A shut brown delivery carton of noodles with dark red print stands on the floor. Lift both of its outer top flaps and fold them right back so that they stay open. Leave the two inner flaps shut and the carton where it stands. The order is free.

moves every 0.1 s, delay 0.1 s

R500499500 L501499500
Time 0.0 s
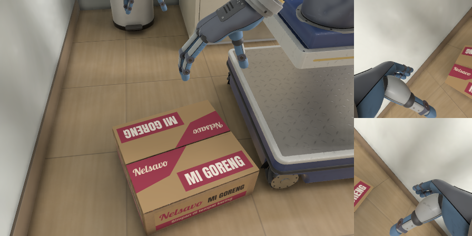C545 R477593450500600500401500488081t513490603i518589604m503590605r489590602e538473458 L514573353500600500599500512080t513510603i518411604m503411605r489410602e570462393

Lt506497501i500497499m500499500
Lt531478501i501492497m500492499r500497499
L500499500t549452489i503479488m500481496r499489496
Lt543430472i504473481m500470487r497477487
Lt510425460i504477481m500471483r496474483
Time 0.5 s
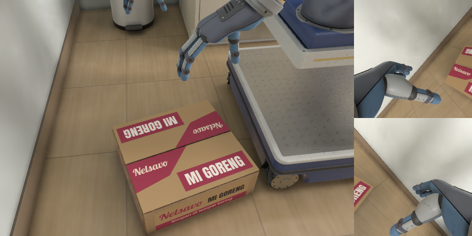C545 R477593450500600500401500488081t513490603i518589604m503590605r489590602e538473458 L514573353500600500599500512077t542492604i519403601m503402604r489406601e570462393

Lt489446469i502486486m500484489
Lt483471483i501495494m500492493
Lt489489493m500496495r499496496
Lt492495498i500499499
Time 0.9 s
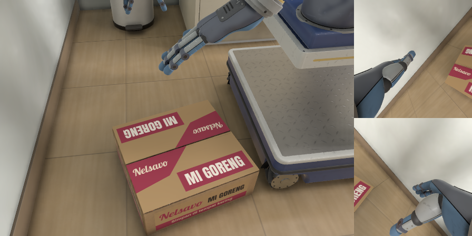C545 R477593450500600500401500488081t513490603i518589604m503590605r489590602e538473458 L514573353500600500599500512027t554418565i522381584m503375590r485381585e570463393

Rt506503501i500503499m500501500 Li500499499
Rt531522501i501508497m500508499r500503499 Lt497498499
Rt549548489i503521488m500521494r499511496 Li500499499m501500500
Rt543570472i504527481m500528489r497524487 Li500499499
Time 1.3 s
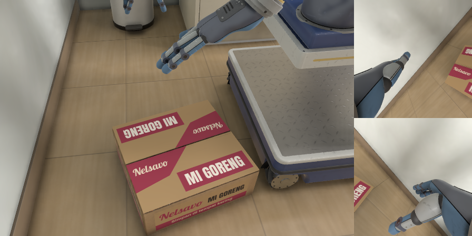C545 R477593450500600500401500488081t522494605i518592603m503592605r489590602e538473458 L514573353500600500599500512024t547413563i522381583m503372585r485378582e570463393

Rt510575460i504523481m500525486r496526483 Lt501500500m500500501
Rt489554469i502514486m500519486 Li500499499
Rt483529483i501505494r498510491 Li500499499
Rt489511493m501506494 Lt499500500
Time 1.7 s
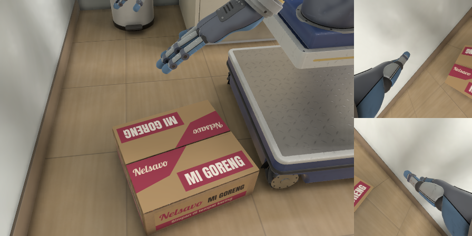C545 R477593450500600500401500488039t564567575i522617586m503620593r486615588e538473458 L514573353500600500599500512024t547413562i522380582m504371586r485378582e570463393

Rt492505498i500500499r500502498
Li500500499m500500499
Rt497502499i500501499 Le508500494
Ri500501499 Le513500490
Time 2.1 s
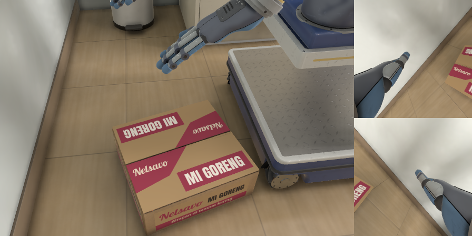C545 R477593450500600500401500488024t548587563i522617585m504629585r485622582e538473458 L514573353500600500599500512024t546413562i522379582m503372586r485378582e570463393

Li500500499m500499500e512501490
Rt501500500i500501498 Li500500499e511501491
Le512501491
Li500500499e512502490
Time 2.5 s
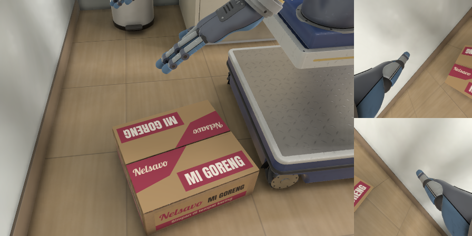C545 R477593450500600500401500488024t547587562i522618585m504629585r485622582e538473458 L514573353500600500599500512024t547413562i522382585m503370585r485378582e576463389

Ri500501499 Lm500500499e512502490
Rt499500500i501503496 Li501496496e513503489
Lm500500499e513503489
Le513503489
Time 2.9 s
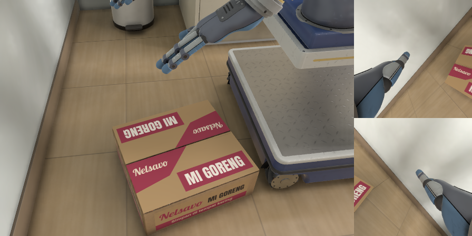C545 R477593450500600500401500488023t548587562i522617586m504629585r485622582e538473458 L514573353500600500599500512022t547413562i522384587m503371586r485378582e581464384

Li500498497m500500501e513504489
Li500499499e512504489
Le511504490
Li500499499m500501500e510504491
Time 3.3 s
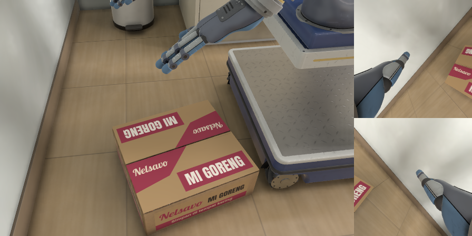C545 R477593450500600500401500488024t547587562i522618585m504629585r485622582e538473458 L514573353500600500599500512024t547413562i522381583m503370585r485378582e587465380

Li500499499e509504492
Li500499499
Le507503494
hold
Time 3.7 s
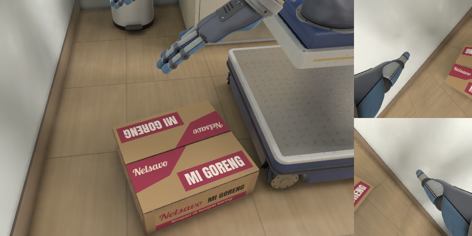C545 R477593450500600500401500488024t547587562i522618585m504629585r485622582e538473458 L514573353500600500599500512024t547413562i523380582m503372586r485378582e590467377

Li500500499e506503495
hold
Le505502495
Li500500499
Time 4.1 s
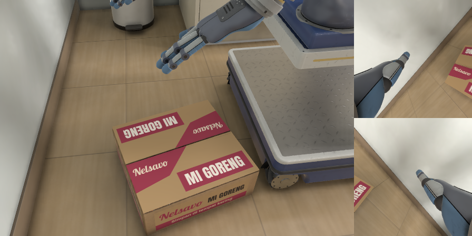C545 R477593450500600500401500488024t547587562i523618585m504629585r485622582e538473458 L514573353500600500599500512024t547413562i523380583m503371585r485378582e593468374

Ri500503497 Li500500499
R502500500 L501500501i500500499e504503496
R510506499500498499500 L507509506501501499500i500500499
R519515498499495497500 L514521512502501498500i500497496
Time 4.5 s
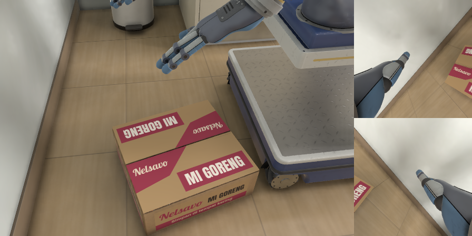C545 R478593450500600500401500488025t547587562i523620583m504629585r485622582e538473458 L514574353500600500599500512023t547413562i522383586m503371585r485378582e594469373

R524525495499492496500i500501499 L517533513503502497500
R526532492499490495500 L518543511504503496500
R526535491498490495500 L518549510504503496500
R527536491498490495500 L518549509504503496500
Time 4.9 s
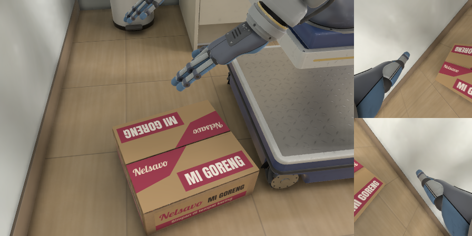C545 R487604448506600500403506477025t547587562i523621581m504629585r485622582e531478458 L521588358505600505599495509023t547413562i522382585m503371585r485378582e594476363

R527537491498490495500 L518549509503503496500
R526537492499491495500 L518549510503503496500
R526537492499492495500 L518548511503502497500
R527536492498492496500 L519547513503502497500
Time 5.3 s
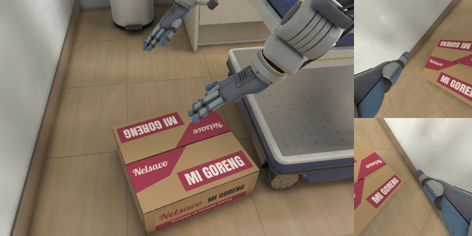C545 R499620444514599499408512463025t547587562i523621581m504629585r485622582e520490454 L529610363511599510599488504023t547413562i522382585m503371585r485378582e591492348

R529535494498492496500 L520546516503502497500
R531534495499492496500 L521545518502502497500
R532532496499492496500 L523543520502502497500
R533531498499493496500e491540482 L524540523502502498500
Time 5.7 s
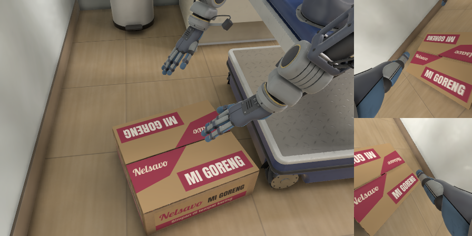C545 R512636441520598499414517451025t547587562i523621581m504629585r485622582e511507448 L538631369516598514599484500023t547413562i522382585m503371585r485378582e590512336

R535530499499493496500e493541483 L524538526502502498500
R536528500499493496500 L525537528502501497500
R538526501499493496500 L526535530502501497500e508548492
R539524502499493496500 L527532532503502497500
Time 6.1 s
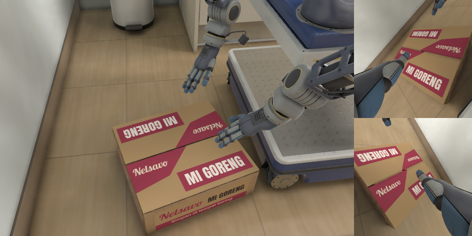C545 R528650440526596500421522442025t547587562i523621581m504629585r485622582e508525441 L549649381520597517598480497023t547413562i522382585m503371585r485378582e591533330

R540523503499493497500 L528529534503502498500
R540521504499493496500 L528527535502502498500
R541520505499492496500 L528523538502502497500
R541519505499491496500 L528518539503502496500e506541507
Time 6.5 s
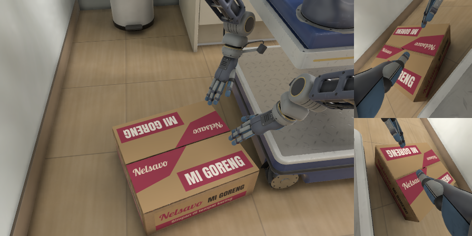C545 R545660442532595502430525433025t547587562i523621581m504629585r485622582e508544436 L561662396524595520597477494023t547413562i522382584m503371585r485378582e596554330

R533522504499492496500 L524516536503502497500
R521525502499494496500 L519517529502502498500
R510523501499497498500e506524497 L511518518502501498500
R503518500499498499500e505516497 L504517507
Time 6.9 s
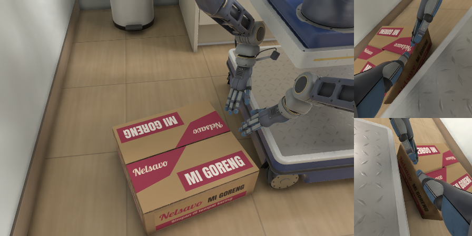C545 R559669443536593505439528426025t547587562i523621581m504629585r485622582e512560433 L571670410528593523596473490023t547413562i522382584m503371585r485378582e598571333

R500510500e501508501 L500511502i500498497
R500503500
L500500500500501500500
hold
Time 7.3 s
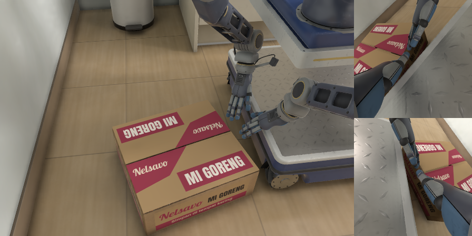C545 R560676443538592505441528424025t547587562i523621581m504629585r485622582e513565433 L573676413530592524595472489023t547413562i522382584m503371585r485378582e598576335

hold
hold
hold
R500498500 L500498500
hold
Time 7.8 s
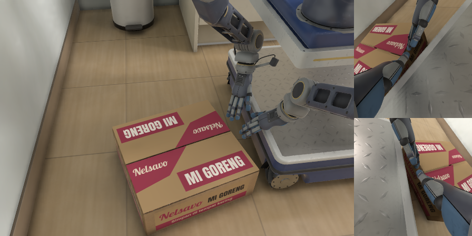C545 R560676443538592505441528424025t547587562i523621581m504629585r485622582e513565433 L573676413530592524595472488023t547413562i522382584m503371585r485378582e597576334

hold
L496507497
L492514494
L491510495
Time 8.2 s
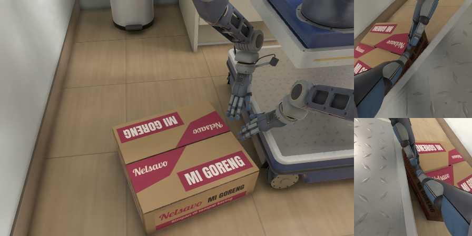C545 R560676443538592505441528424025t547587562i523621581m504629585r485622582e513565433 L572678412530592524595472488023t547413562i522382584m503371585r485378582e597576335

L492502497
L494498498r500499499
L496496498r500499499
L496495498r499497497
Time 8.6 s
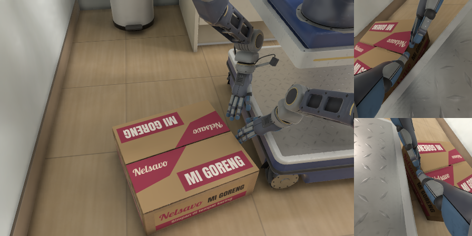C545 R560676443538592505441528424025t547587562i523621581m504629585r485622582e513565432 L569679411530592524595472488023t547413562i522382584m504373587r486382586e594577335

L497494499r498496495
L497492499m499497497
L498491499m499496497r498494493e504495498
L498488497m499499499r498494492e505491497
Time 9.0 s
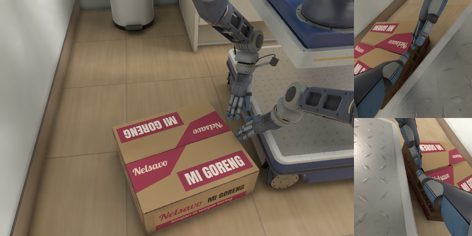C545 R560676443538592505441528424025t547587562i523621581m504629585r485622582e513565433 L569677411531592524595471488022t547413562i522381584m504374588r486383588e592575334

L499483496m499497497r498494492
L500477493m498497497r497493491
L501476491m498495495r497493490
L500484493m497496496r497492489
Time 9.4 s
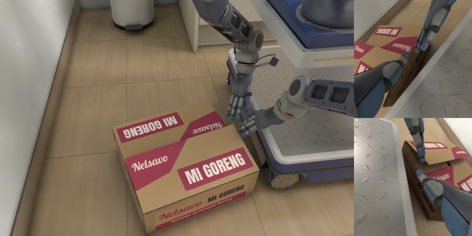C545 R560676443538592505441528424025t547587562i523621581m504629585r485622582e513565432 L569671410531592524595471488023t547413562i522381584m505374589r487383588e593569332

L499493498r499496494
Lm495495494r500499498
hold
R500501500 L501499499i500500499m495494493r501499499
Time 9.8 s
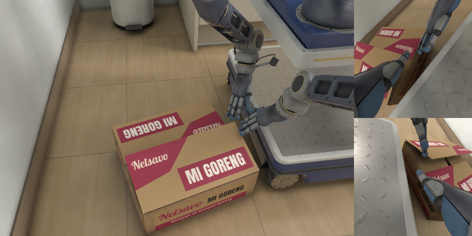C545 R560676443538592505441528424025t547587562i523621581m504629585r485622582e513565432 L569667408531592524595471488022t547413562i522381584m505374590r484378582e593565331

R496507497 L508499502m495494492
R493513494 L513499505m495494492r500499498
R491509494 L510500504i500500499m498496494r500498498
R492502496 L504502502i501497496m502498498r500500499
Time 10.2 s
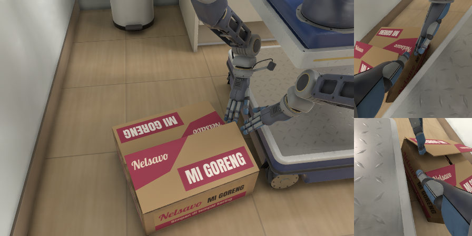C545 R558679442538592505441528424025t547587562i523621581m504629585r485622582e513566433 L573667410530592524595472488023t547413562i522383586m500370585r485378582e596566331

R494498498 L500504501m503499499r500501500e504506502
R496497498r499501498 L500507501r500501501
R497495498m499500500r498503496 L499508501
R497494499m499500500 L499509501i500497496
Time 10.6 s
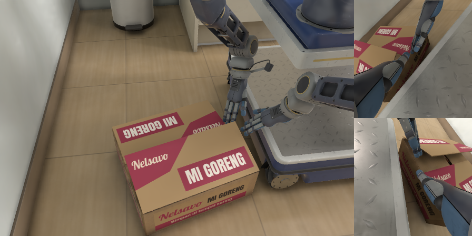C545 R557679441538592505441528424025t547587562i523621581m504628586r487619586e512565433 L573669410530592524595472488024t547413562i522383585m503369583r485379582e598568332

R497493499r498505493 L499510501
R498491500r498505494 L499509501
R498488501m499502498r498505493 L499508501
R497484502r497505492 L499507501
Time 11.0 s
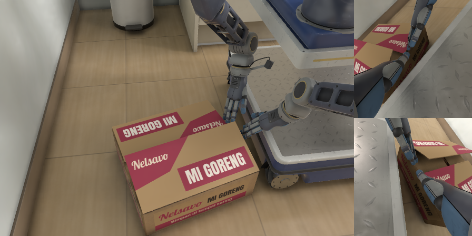C545 R556676441538592505442529424025t547587562i523621581m504627587r486618586e512562433 L572674410530592524595472488025t547413562i522382585m503369583r485378582e597572333

R495478504500501501500r497505492 L499505500
R494475506m499502498r497505491 L500503500
R495483505r496506490 L500501500
Rm498503497
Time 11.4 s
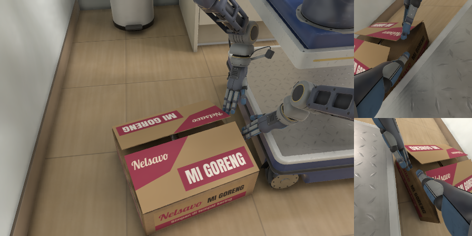C545 R555667443538592505442529424025t547587562i523621581m505627587r487618586e510555434 L572676411530592524595472488025t547413562i522382584m503369583r485378582e597574334

Rr496505492
Rr496505493
R499499500m497503497r496506493
R506499503m497503496r496507492 L499500500
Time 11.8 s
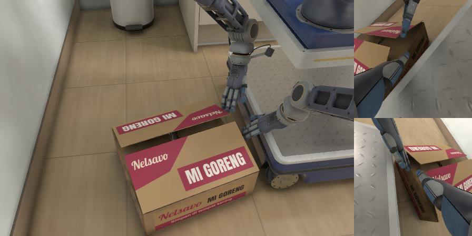C545 R555667443539592505442529424025t547587562i523621581m505629586r486618582e509553434 L572676411530592524595472488025t547413562i522382584m503369583r485378582e597574334

R512501505r496507492 L498500500
R511510502m500502498r498503497 L498500499
R505519497m501501499r501499503e506519496 L498500499
R498521495m502500500r502497506e505515497 L498500499
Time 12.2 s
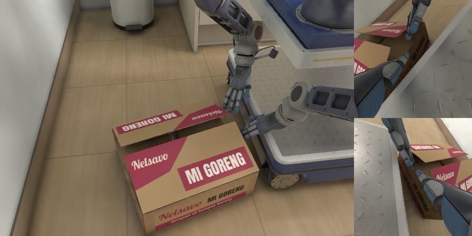C545 R559670444538592505441528424026t547587562i523621581m502631584r482625575e511558434 L571676410530592524595472488025t547413562i522382584m503369583r485378582e596574334

R493518495r502498505 L497499499
R490510495r502498503 L495499498
R490501497r501499502 L493497497
R493488500 L495488496
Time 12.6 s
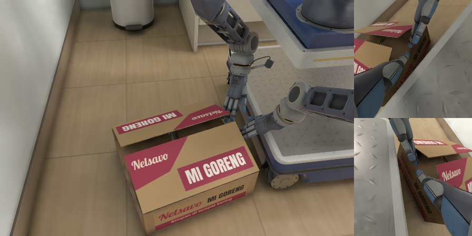C545 R556676442538592505441528424026t547587562i523621581m504631584r485622581e512563433 L569676410530592524595472488025t547413562i522381584m503369583r485378582e595573333

R496476505m500499500 L500477494e503478494
R495465512r500501499 L505466487e510463492
R492460520m500499501 L509459479e512448492
R489462528r500501498 L512462472r500498498e519442495
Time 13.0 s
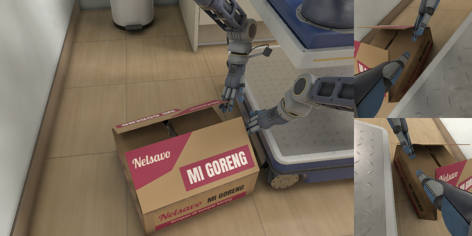C545 R553665445538592505441528424026t547587562i523621581m504629584r485622582e509554435 L570665405530592524595472489025t547413562i522381584m503369583r485379583e596563331

R486468534 L514469466e525443501
R483478540 L516478460e529447505
R482487543r499500499 L518486457i500500499
R480497544r499500499 L517497455
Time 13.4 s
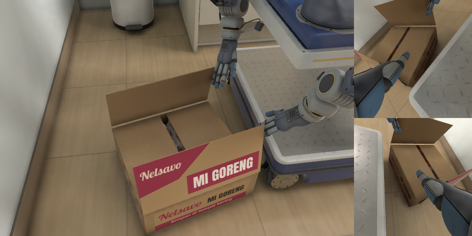C545 R547654459538592505441528424026t547587562i523621581m504629585r486621582e502542447 L576654391530592524595472488025t547413562i522381584m503369583r486378582e606539331

R478507543r499500500e486504538 L515507454
R476516539r499501499e489509532 L510516455i500500499
R474523534r499501499e492515528 L505523457i500497496r499500499
R474530528 L502530462r499499498
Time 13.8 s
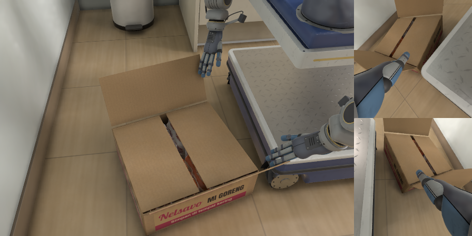C545 R536657479538592505441528424026t547587562i523621581m504629585r485622581e495543464 L582657369530592524595472488024t547413562i522384587m503369583r486377581e617532334

R478536523r500500501 L500536468r499500499
R484542516e500536516 L500542478r500501501
R490544510e502537510 L500543486i501497496
R496536504e504532506 L500536494
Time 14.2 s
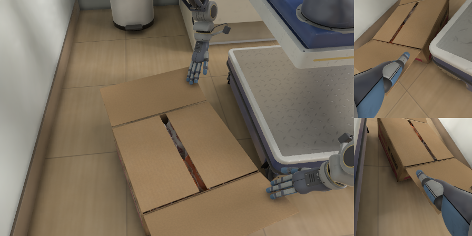C545 R528672488538592505441528424026t547587562i523621581m504629585r485623581e494555474 L582672357530592524595472488024t547413562i522382585m503369583r485378580e619546334

R500524500r500500499 L500525499
R501512499r500499500 L500512501
L500503501
hold
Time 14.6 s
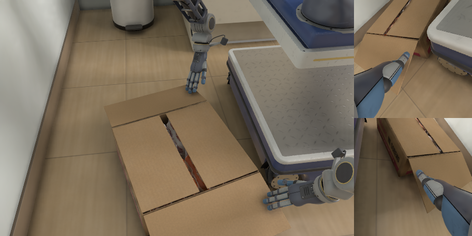C545 R527684489538592505441528424026t547587562i523621581m504629585r485621582e495566476 L582684356530592524595472488025t547413562i522382585m503369583r485379582e619557334

R500499500
R500496500 L500496500
R500480500 L500480500
R500462500 L500462500
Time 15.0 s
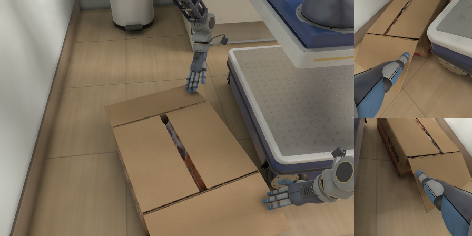C545 R527682489538592505441528425026t547587562i523621581m504629585r485621582e495565475 L582682356530592524595472488025t547413562i522382584m503369583r485379582e619557334

R500452500e496459493 L501451500
R500449500e498456492 L500449500
R501455500 L500455500
R501466500 L500466501
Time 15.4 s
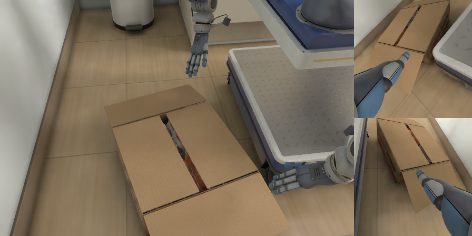C545 R527662489537593505441528425026t547587562i523621581m504629585r485621582e493548473 L582662356530592523595472489025t547413562i522382584m503369583r485379582e619538334

R500482500 L500482501
R500494500 L500494500
hold
hold
hold
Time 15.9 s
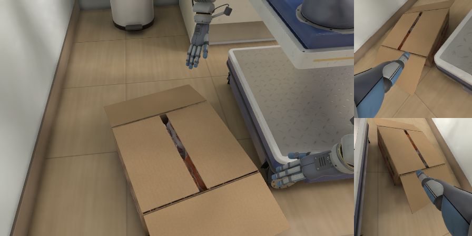C545 R527655489538592505441528424026t547587562i523621581m504629585r485621582e494539473 L582655356530592524595472488025t547413562i522382584m503369583r485379582e620529336

hold
hold
L501499500
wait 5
Li500500499
hold
hold
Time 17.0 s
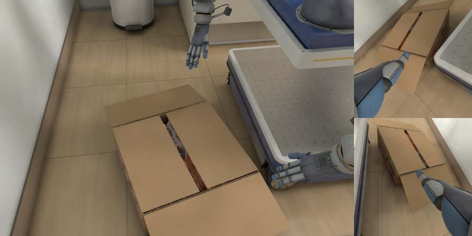C545 R527655489538592505441528425026t547587562i523621581m504629585r485621582e494539473 L582655356530592524595472488025t547413562i522382584m503369583r485379582e620529336

Li500500499
Li500496496
hold
hold
hold
Li500500499
hold
hold
Li500500499
Li500500499
Li500497496
hold
hold
Li501497496
hold
hold
hold
hold
hold
hold
hold
hold
hold
hold
hold
hold
hold
hold
hold
hold
hold
hold
hold
hold
Li500498497
hold
hold
hold
hold
hold
hold
hold
hold
hold
hold
hold
hold
hold
hold
hold
hold
hold
hold
hold
hold
hold
hold
hold
Li500500499
hold
hold
Li500497496
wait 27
Li500500499
hold
hold
Li501497496
hold
hold
hold
hold
hold
hold
hold
hold
hold
hold
hold
hold
hold
hold
hold
Li500498497
hold
hold
hold
hold
hold
hold
hold
hold
hold
hold
hold
hold
hold
hold
hold
hold
hold
hold
hold
hold
hold
hold
hold
hold
hold
Li500500499
hold
hold
Li500497496
done
